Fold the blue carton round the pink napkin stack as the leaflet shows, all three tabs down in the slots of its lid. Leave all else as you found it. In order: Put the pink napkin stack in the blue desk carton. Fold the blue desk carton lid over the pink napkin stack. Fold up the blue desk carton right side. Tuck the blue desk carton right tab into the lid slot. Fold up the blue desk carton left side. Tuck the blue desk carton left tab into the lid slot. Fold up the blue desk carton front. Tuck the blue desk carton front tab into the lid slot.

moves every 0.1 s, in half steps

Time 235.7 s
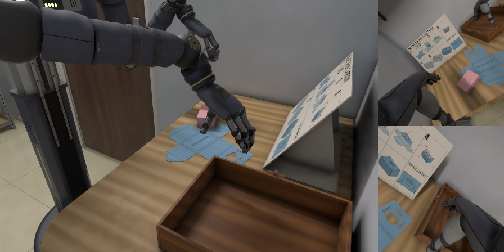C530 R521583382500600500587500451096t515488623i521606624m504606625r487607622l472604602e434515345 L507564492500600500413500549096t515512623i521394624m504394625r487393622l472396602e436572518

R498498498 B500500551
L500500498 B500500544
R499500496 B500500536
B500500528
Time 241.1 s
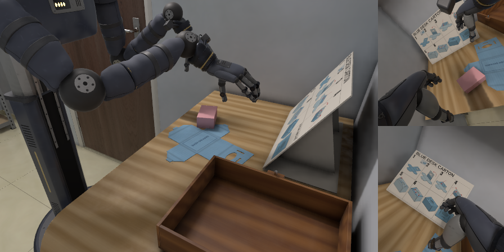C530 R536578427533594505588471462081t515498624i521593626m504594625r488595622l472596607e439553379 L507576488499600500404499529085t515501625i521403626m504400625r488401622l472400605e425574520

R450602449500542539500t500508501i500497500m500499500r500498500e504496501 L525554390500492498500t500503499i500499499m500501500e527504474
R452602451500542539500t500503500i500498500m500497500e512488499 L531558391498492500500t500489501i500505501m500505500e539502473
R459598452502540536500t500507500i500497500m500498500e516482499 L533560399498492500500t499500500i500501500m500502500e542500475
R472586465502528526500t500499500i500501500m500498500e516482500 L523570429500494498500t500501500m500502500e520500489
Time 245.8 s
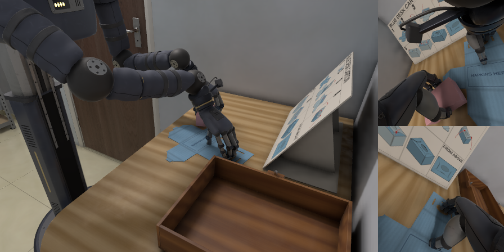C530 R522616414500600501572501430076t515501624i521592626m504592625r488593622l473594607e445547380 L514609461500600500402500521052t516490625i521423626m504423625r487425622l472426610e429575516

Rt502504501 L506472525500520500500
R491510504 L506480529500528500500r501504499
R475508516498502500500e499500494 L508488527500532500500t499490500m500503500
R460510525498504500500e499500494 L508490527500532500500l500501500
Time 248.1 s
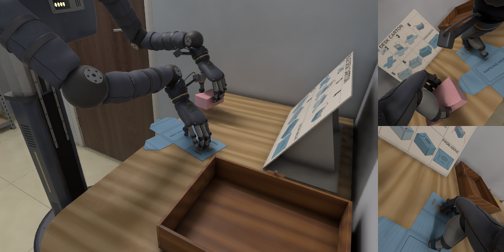C530 R503616427500600500568500426078t515500624i521592626m504592625r488593622l473594607e441551380 L517600477500600500432500574050t516489624i521424626m504424625r487426622l472427610e442559547

R492472500500500498500
R471462506500492492500t500501500
R439464511502484483500t501500500
R415474514506478478500e464512440
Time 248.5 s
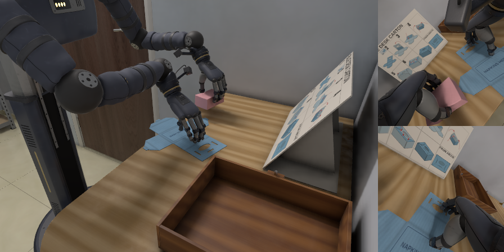C530 R497609429506600501572496431075t514502625i521592626m504592625r488593622l473594607e438552374 L518600477500600500432500574050t516489624i521424626m504424625r487427622l472427610e442559547

R401484517507474476500e459512441 L494500493
R398488518507472474500e456514448 L475500469
R400488520507472474500e456514456 L450500441
R400490520507472474500e459512464 L441500429
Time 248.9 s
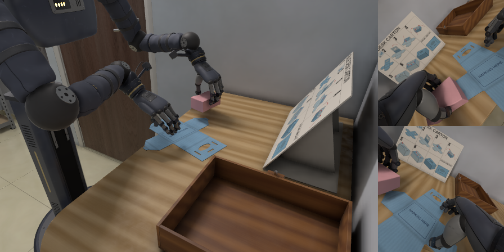C530 R475605433525596510583484446075t515502625i521592626m504592625r488593622l473594607e428555362 L512600470500600500433500574050t516489624i521424626m504424625r487427622l472427610e440562543

R398490518507472474500e461510470 L441498427
R399490518507474476500e464510475 L439500427500498500500
R407490516507476478500e456514479 L440500429
R443494510505484485500e466512487 L440500429
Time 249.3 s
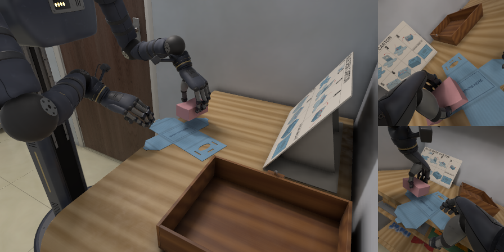C530 R454602437540589521588470462075t515502625i521592626m504592625r488593622l473594607e420558356 L499600454500600500432500573050t516489624i521424626m504424625r487427622l472427610e434568533

Re487506495 L442502431
L452520441
L463534455
L480524476
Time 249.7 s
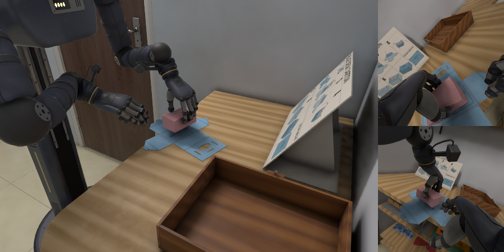C530 R452602437541588523588468464075t515502625i521592626m504592625r488593622l473594607e418559356 L488604441500600500432500573050t516489624i521424626m504424625r487427622l472427610e428573524

L492508492
hold
R500500500 L500500502
hold
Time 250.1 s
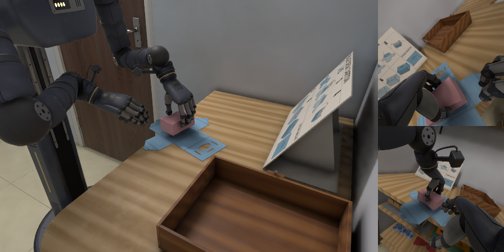C530 R452602437541588523588468464075t515502625i521592626m504592625r488593622l473594607e418559356 L487605440500600500432500573050t516489624i521424626m504424625r487427622l472427610e428573523

hold
hold
R498502498
L502500502
hold
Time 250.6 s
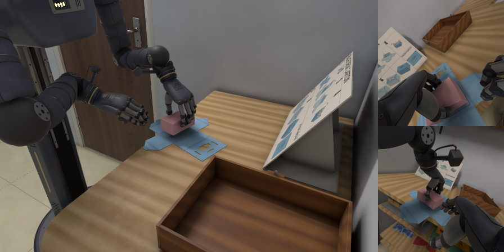C530 R452602437541588523588468464075t515502625i521592626m504592625r488593622l473594607e418559356 L487605440500600500432500573050t516489624i521424626m504424625r487427622l472427610e428573523

L500500500500498500500
hold
L500504500500502500500
L500514500500508500500
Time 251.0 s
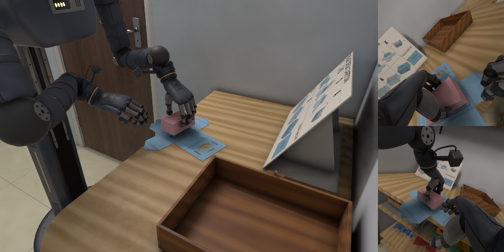C530 R452602437541588523588468464075t515502625i521592626m504592625r488593622l473594607e418559356 L487606440500600500432500573050t516489624i521424626m504424625r487427622l472427610e428573523

L502522500500510500500
L504524499500510500500
L502518500500508500500
L500508500
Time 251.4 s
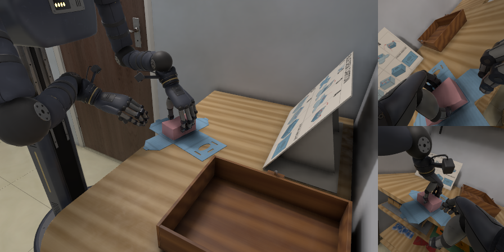C530 R452602437541588523588468464075t515502625i521592626m504592625r488593622l473594607e418559356 L488610440500600500437500578050t516489624i521424626m504424625r487427622l472427610e430572525

hold
Ll500501500
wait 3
L498500498
hold
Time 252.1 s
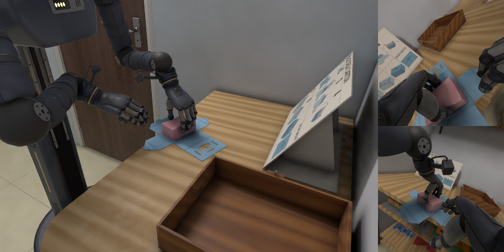C530 R452602437541588523588468464075t515502625i521592626m504592625r488593622l473594607e418559356 L488611440500600500437500578050t516489624i521424626m504424625r487427622l472427610e430572525

L500500498
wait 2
Lr501503500
L500500500t499498501i500496501m500495501r500494501l500493500
Lt499513501i500481501m500480501r500481502l500482498
Lt499522499i500476500m500476501r501477501l498473494
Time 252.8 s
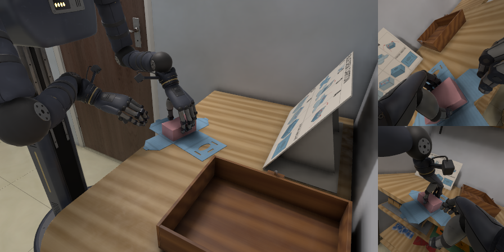C530 R452602437541588523588468464075t515502625i521592626m504592625r488593622l473594607e418559356 L488611440500600500437500578060t516492625i521417627m504417626r487419623l472420610e430572525

Lt499520498i500477498m500479500r501475498l500479495
Lm500486498l501488496
Lr500490498
Ll500497498
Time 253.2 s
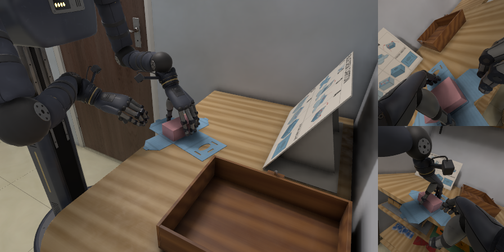C530 R452602437541588523588468464075t515502625i521592626m504592625r488593622l473594607e418559356 L488611440500600500437500578096t515511623i521396625m504395626r488395622l472398604e430572525

Lr500499500
hold
L500496500
L500476500
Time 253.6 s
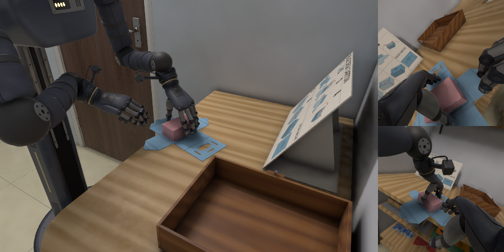C530 R452602437541588523588468464075t515502625i521592626m504592625r488593622l473594607e418559356 L488611440500600500437500578096t515512623i521396625m504393625r488393622l472399604e430572525

L502454498
L513448485503498505500
L530458469507494513500
R502500500 L550476448512490518500
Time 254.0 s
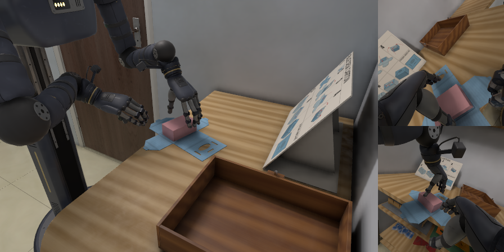C530 R452602437541588523588468464075t515502625i521592626m504592625r488593622l473594607e418559356 L491601436496600502436496577096t515512623i521396625m504393625r488393622l472399604e437573519

L561494433515490523500e595490401
L566500426516490525500e618466413
L568500428518488525500e625448424
L567500430518488525500e616434423
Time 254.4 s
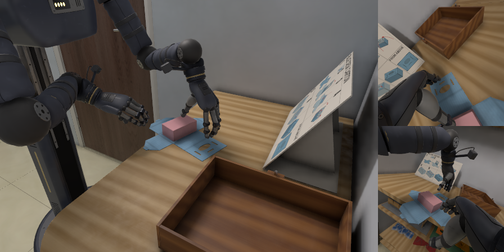C530 R452602437541588523588468464075t515502625i521592626m504592625r488593622l473594607e418559356 L504600421476596514433473569096t515512623i521396625m504393625r488393622l472399604e461567499

L564500435515488521500e591432421
L539498461509492512500e548458449
L512498487
hold
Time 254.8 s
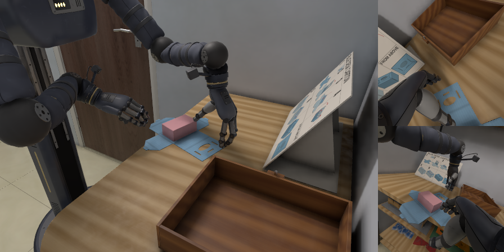C530 R452602437541588523588468464075t515502625i521592626m504592625r488593622l473594607e418559356 L513600413465591520433460563096t515512623i521396625m504393625r488393622l472399604e474557487

hold
hold
hold
Rt502501500i500501500
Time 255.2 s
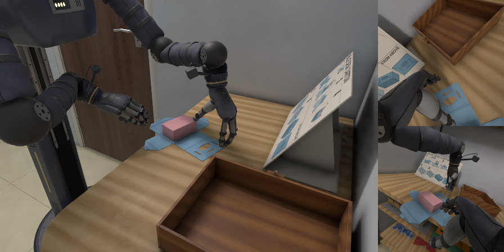C530 R452602437541588523588468464075t515502625i521592626m504592625r488593622l473594607e418559356 L513600413465592519432461563096t515512623i521396625m504393625r488393622l472399604e474557488

Rt525511500i501513497m500508501r500502500
Rt550539491i503528490m500520500r499512498l498504498
Rt554565473i504539481m500545490r497530493l494514493
Rt528579457i504533480m500550479r496539485l490520487
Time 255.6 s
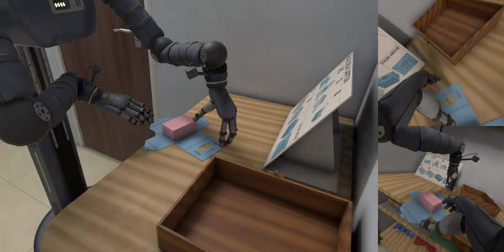C530 R452602437541588523588468464067t564535617i524619617m504615625r487606620l471597606e418559356 L513600413465592519432461563096t515512623i521396625m504393625r488393622l472399604e474557488

Rt494568457m500533483r496533483l490524481
Rt480541474i501508493r498522484l493517485
Rt488514491i500502498m500502497l496509491
Rt494498504i495484513m500485510r499500500
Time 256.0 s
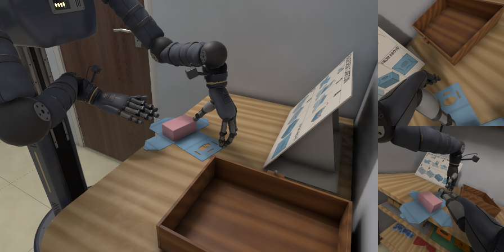C530 R452602437541588523588468464027t560602575i526639602m504648608r483642601l461620589e418559356 L513600413465592519432461563096t515512623i521396625m504393625r488393622l472399604e474557488

Rt495483511i491452525m500442518r501468518l501485510
Rt485469513i492422522m501406492r505418510l508446515
Rt475458505i497426508m502416459r507405470l515423488
Rt471460495i500454498m502455453r506434450l514438461
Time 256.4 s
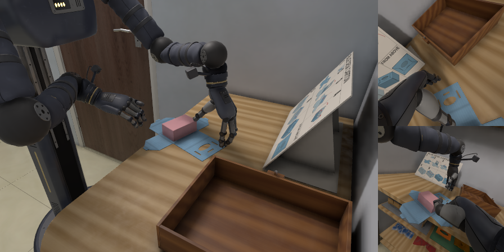C530 R452602437541588523588468464000t545574588i516567629m505555605r487562610l466566602e418559356 L513600413465592519432461563096t515512623i521396625m504393625r488393622l472399604e474557488

Rt479473494i501482496l512472461
Rt488487495m501498492
Rt495495498m500499495r500500494l501499494
Rt498497497i500502501r500501496l500500496 Lt501500500i500497499
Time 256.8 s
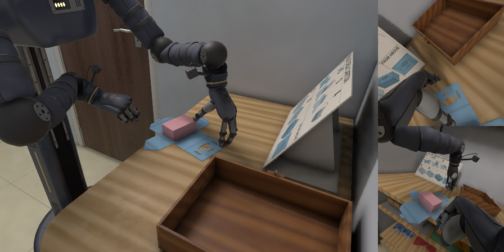C530 R452602437541588523588468464000t524547582i517549625m506543577r490539569l478538563e418559356 L513600413465592519432461563096t515512623i521396625m504393625r488393622l472399604e474557488

Rt497497498i500499500 Lt520487503i501494498m500496500r500499500
Rl500501498 Lt550458496i503477488m500483497r499491497l499496498
Lt559429477i504471482m501470491r498484493l494488492
Lt534412458i505466473m501463481r496470483l491483487
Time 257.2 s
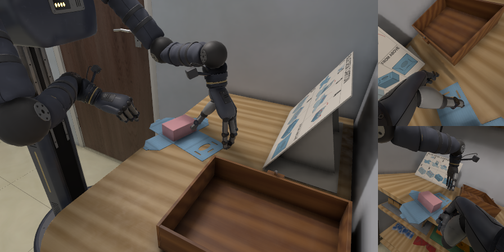C530 R452602437541588523588468464000t521544580i517548625m506543574r490540566l478539560e418559356 L513600413465592519432461563085t563476620i523377616m504376622r487385619l471395602e474557488

Lt497423456i504480481m501472481r496477485l490483485
Lt480452471i502490489r497486489l493489489
Lt484479487i500500499m500494494r499494495l496495494
Lt496499501i496511510m499508507r500499500
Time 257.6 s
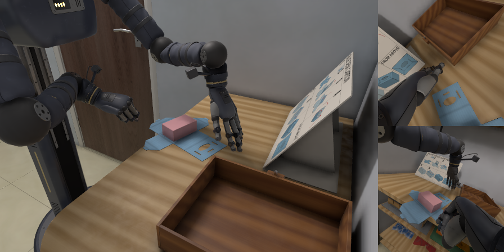C530 R452602437541588523588468464000t521544580i517548625m506543574r490540566l478539560e418559356 L513600413465592519432461563031t561400576i526360601m504348603r483361603l462381590e474557488

Lt495514510i491537524m499549523r501526515l500509506
Lt487529513i491569524m500593504r504576511l506544514
Lt474540506i495571513m502594465r506594474l514574493
Lt467542494i500553500m503557453r506568448l514566466
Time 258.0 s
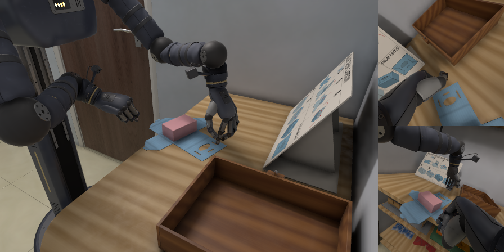C530 R452602437541588523588468464000t521544580i517548625m506543574r490540566l478539560e418559356 L513600413465592519432461563000t546424589i516424629m504439610r487434613l460429604e474557488

Li501526496r503526457l518533459
Lt488515495i501510497m501503491
Lt495505498i500504499m500501494r500500494l501501491
R503502503 L503504497500498502500t498503499i500503499r500500495l501500496
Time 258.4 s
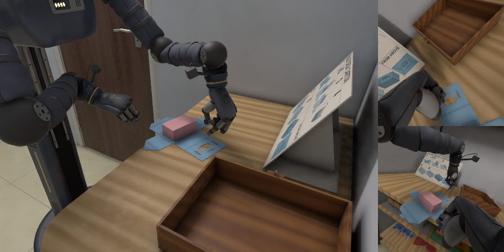C530 R452602437541588523588468464000t521544580i517548625m506543574r490540566l478539560e418559356 L513600413465592519432461563000t523453581i517451625m506457578r490460570l478462563e474557488

R517508521 L512520481506494509500l500499497
R531514540 L519536467514492515500
R538516545 L524542460516492517500
R541518548e506516548 L521544463516494517500e520440416
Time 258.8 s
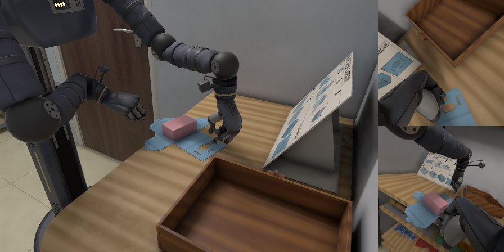C530 R458605444541588523588468464000t521544580i517548625m506543574r490540566l478539560e420561363 L516606407455586524434450556000t522456581i517452624m506457574r490460566l478461560e476551475

R545524558e504520556 L507548478514496515500e518440431
R551528567e513516567 L501552494511498512500e509446439
R543538554e512510557 L500538502508498507500e503464456
R527550531e504508538
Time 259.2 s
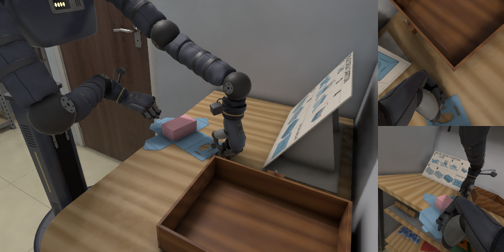C530 R468612457541588523588468464000t521544580i517548625m506543574r490540566l478539560e422565376 L517615404446579531438439550000t522456581i517452624m506457574r490460566l478461560e479539460

R513544512 L500504502
R502526502
R500512498
hold
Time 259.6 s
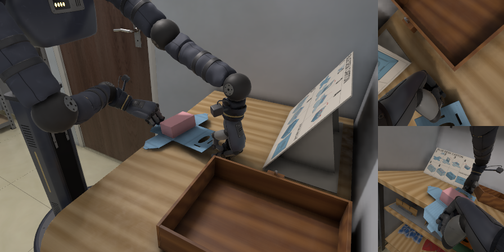C530 R470618459541588523588468464000t521544580i517548625m506543574r490540566l478539560e421566379 L517616404447579531438439549000t522456581i517452624m506457574r490460566l478461560e479539460

hold
L496500509
L487500517
R500500500498500500500i500501500 L482502520e504528546
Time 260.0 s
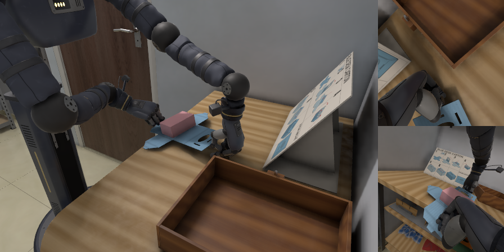C530 R470618459541588523588468464000t521544580i517548624m506543574r490540566l478539560e421566378 L516616406447579531438439549000t522456581i517452624m506457574r490460566l478461560e479542465

L481500518e505520542
R500494500 L488500511
R500486498500498498500
R494468491493492487500
